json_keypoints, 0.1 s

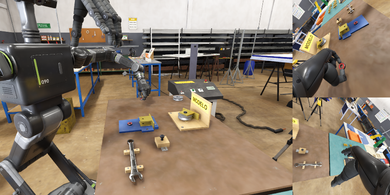R 492 -211 404, 0 0 -100, 100 0 0, 96, tips 15 -12 123, 21 106 124, 4 106 125, -13 107 122, -28 104 102. L 366 393 48, -1 0 -100, -72 69 1, 11, tips 17 -29 107, 18 -64 108, 6 -45 63, -10 -42 56, -22 -42 51. Base. Camera 728 -525 394, -32 89 -32, 94 34 -1
{"right": {"points": [492.2, -211.6, 524.1, 434.5, -211.3, 404.0, 550.5, -211.4, 404.2], "thumb": [14.9, -12.0, 123.1], "index": [21.1, 105.6, 124.2], "middle": [3.9, 106.3, 125.3], "ring": [-12.5, 106.7, 121.6], "little": [-28.1, 104.4, 102.2]}, "left": {"points": [366.6, 393.3, 167.7, 354.6, 404.1, 47.8, 376.8, 382.9, 47.6], "thumb": [17.3, -28.5, 106.7], "index": [17.6, -63.9, 108.1], "middle": [6.4, -44.6, 63.0], "ring": [-10.1, -42.1, 56.2], "little": [-22.0, -42.1, 50.5]}, "base": [0.0, 0.0, 0.000]}

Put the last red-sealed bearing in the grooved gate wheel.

{"right": {"points": [492.0, -211.7, 524.2, 434.3, -211.5, 404.0, 550.3, -211.6, 404.3]}, "left": {"points": [400.6, 430.8, 167.4, 392.2, 437.0, 47.5, 408.8, 425.9, 47.4], "thumb": [17.2, -33.4, 103.8], "index": [18.7, -56.3, 104.5], "middle": [6.4, -44.6, 62.9], "ring": [-10.2, -42.4, 56.0], "little": [-21.6, -42.2, 50.3]}, "base": [0.0, -0.1, 0.000]}
